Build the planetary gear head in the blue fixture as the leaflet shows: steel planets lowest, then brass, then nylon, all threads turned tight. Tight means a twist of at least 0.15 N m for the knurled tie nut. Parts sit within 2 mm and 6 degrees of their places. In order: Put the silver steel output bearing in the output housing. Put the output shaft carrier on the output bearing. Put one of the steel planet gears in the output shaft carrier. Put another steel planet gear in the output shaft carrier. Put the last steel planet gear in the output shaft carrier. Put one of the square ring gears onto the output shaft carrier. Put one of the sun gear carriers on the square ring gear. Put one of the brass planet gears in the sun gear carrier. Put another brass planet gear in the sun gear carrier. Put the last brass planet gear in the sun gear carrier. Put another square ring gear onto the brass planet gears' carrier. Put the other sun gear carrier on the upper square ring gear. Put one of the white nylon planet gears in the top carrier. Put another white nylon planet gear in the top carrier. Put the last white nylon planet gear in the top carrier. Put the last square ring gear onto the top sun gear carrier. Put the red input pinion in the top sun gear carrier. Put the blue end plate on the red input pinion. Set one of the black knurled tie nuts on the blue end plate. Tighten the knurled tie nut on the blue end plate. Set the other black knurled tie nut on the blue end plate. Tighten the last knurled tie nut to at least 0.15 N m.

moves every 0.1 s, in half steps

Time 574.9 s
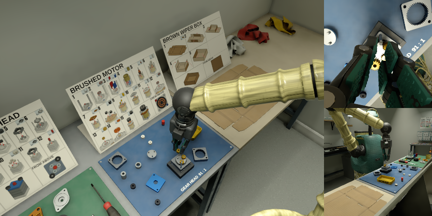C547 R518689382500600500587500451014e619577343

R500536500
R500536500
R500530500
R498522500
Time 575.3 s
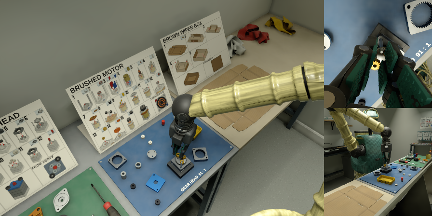C547 R518696382500600500587500451014e617578346

R500518500
R500514500
R500510498
R500508498
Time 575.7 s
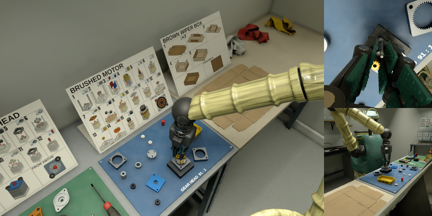C547 R518699382500600500587500451014e615578347

R500506498
hold
hold
hold
R498500500500500500510
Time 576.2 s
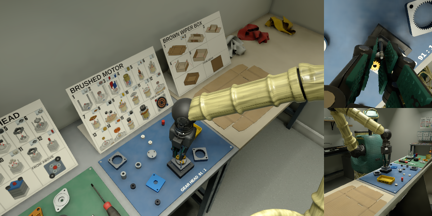C547 R518700382500600500587500451014e615578347

R498500500500500500506
hold
hold
R500490498e510504500
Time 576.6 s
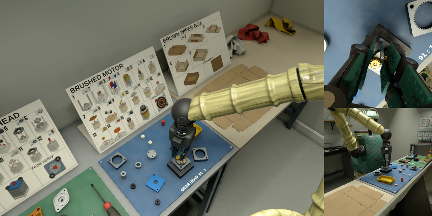C547 R518700382500600500587500451020e615578348

R500472498e516500494
R502458500e518496486
R500450500e518494482
R486454500500502500540e502494486
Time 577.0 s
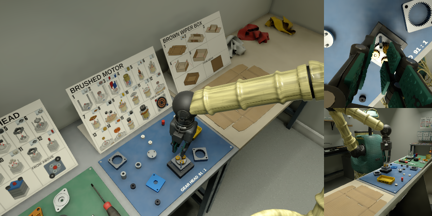C547 R517691382499600500587501451020e619578345

R464466500500504500540e474490494
R438480500500506500540e442486504
R414492501500508500528e416488513
R402504501500510500500e400492517
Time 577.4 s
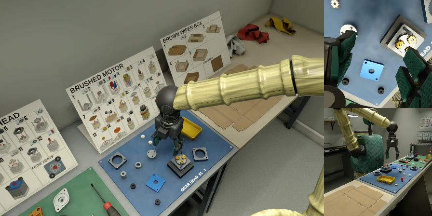C547 R503687382500600500584500446069e608575345

R400516501500510500500e396498517
R398526503500510500500e394502519
R400536503500510502500e392508521
R400544503500512502500e392514519
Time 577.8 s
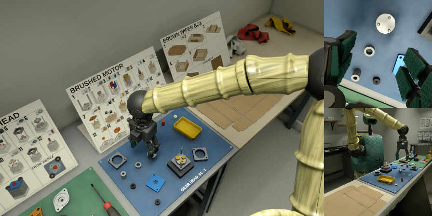C547 R482693382500600500580500440069e585576349

R398548501500512502500e390520519
R404548501500510502500e396524517
R412544501500508502500e408526513
R430536501500508502500e426524511
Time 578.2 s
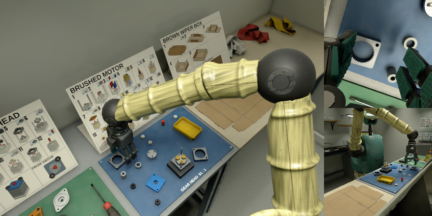C547 R462703382501600499575499434069e562581352

R448526500502506502500e448518506
R468514502e468510502
R486506500
hold
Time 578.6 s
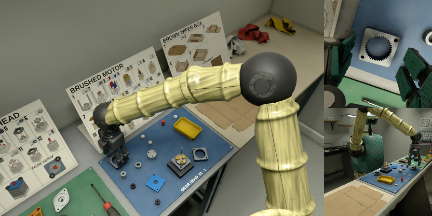C547 R456706382500600500574500433069e554583353

hold
hold
R500508502
R500518502
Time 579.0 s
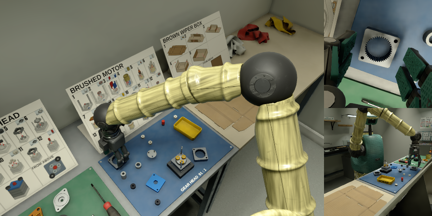C547 R456707382500600500574500433069e554583353

R500528500
R500530500
R500524500
R500516500
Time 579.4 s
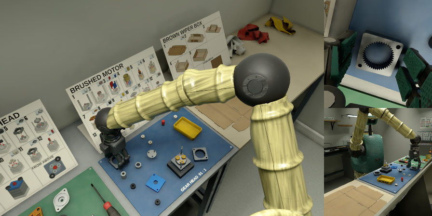C547 R456712382500600500574500433069e552585354

R500512498
R500510498
hold
hold
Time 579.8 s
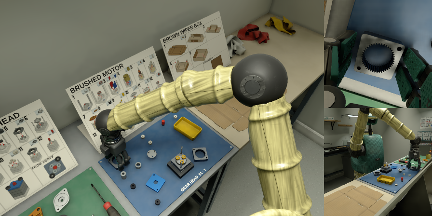C547 R456714382500600500574500433069e551585354

R500500500500500500480
R500500500
hold
hold
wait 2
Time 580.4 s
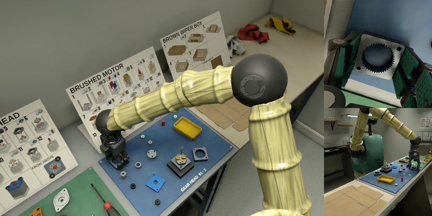C547 R456714382500600500574500433056e551585354

R500484500500500500504e512500504
R500468500
R500454500
R504446498500496500500
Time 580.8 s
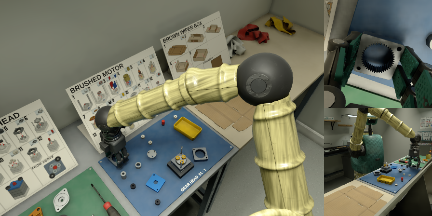C547 R456709382500600500574500433056e553584354

R522444496500484500500
R550444496500468500500e574486507
R578446493500452500500e606490519
R596446491500440498500e626496521
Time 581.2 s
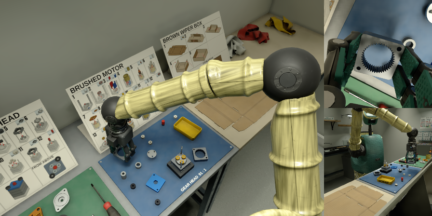C547 R466697382499600500587501451056e569581354

R604450489500432498500e634504521
R604454489500430498500e636514521
R604460489500432498500e632522519
R602464489500432498500e630530517
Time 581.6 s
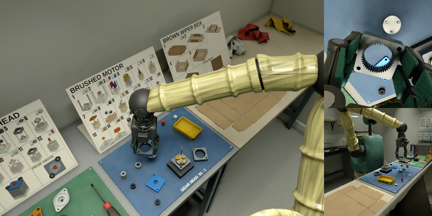C547 R488687380499600501600501499056e598583359

R602470491500432498500e626538515
R602476491500432498500e624544511
R594482491500438498500e612546507
R582486491500446498500e596544505
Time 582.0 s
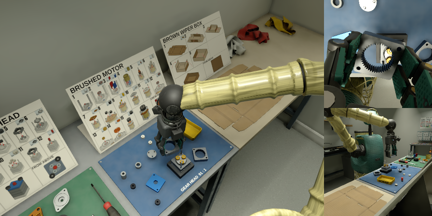C547 R509682378499600501589501546056e625592361

R562492494500458498500e570536503
R544494496500470498500e548528502
R522498496498484498500
R506498498
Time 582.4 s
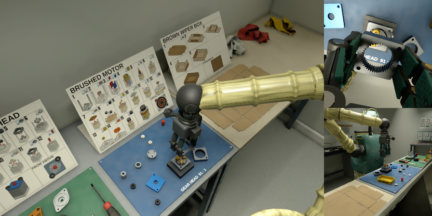C547 R519680377499600500576501565056e637598362

R498500500500498498500
hold
R500500498
R498512500
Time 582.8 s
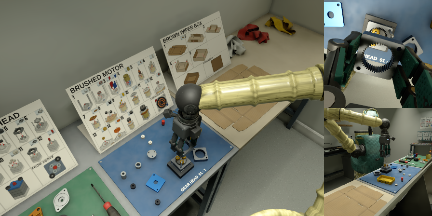C547 R519681377500600500575500566056e636598362

R496524500500502500500
R494532500
R496532498
R500526498
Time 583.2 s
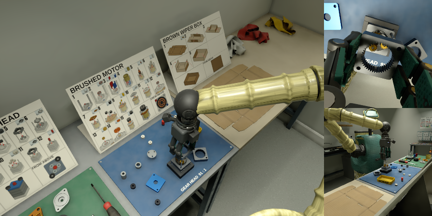C547 R519687377500600500576500565056e634598363

R500520500
R500514500e500508510
R500514500
R500522500
